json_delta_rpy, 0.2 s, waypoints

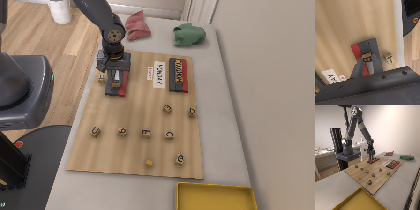R 402 78 50, 1 0 -100, -98 18 0, 27. Camera 414 -495 647, 17 59 -79, 98 -15 10

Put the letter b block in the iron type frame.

{"arm": {"position": {"x": -0.2, "y": -1.6, "z": -5.4}, "grip": 0.18}}
